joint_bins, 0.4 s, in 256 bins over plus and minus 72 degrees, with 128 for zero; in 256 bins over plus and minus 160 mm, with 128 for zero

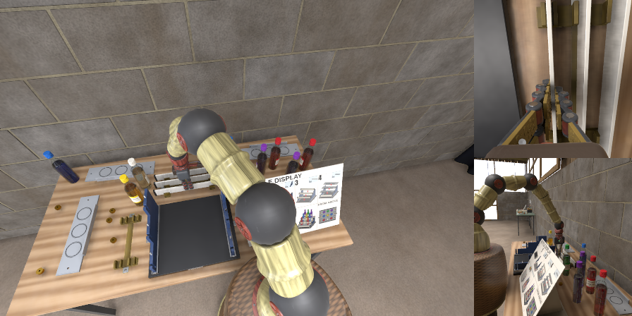R joints -7 38 33 74 -1 35 -64, 672 76 787, 1 -1 -100, 95 -32 1, 4. Torso joints 235. Base. Camera 47 155 1722, 55 -32 -77, -50 -87 0

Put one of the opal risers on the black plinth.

128 123 127 131 128 132 128 0 128 128 128 128
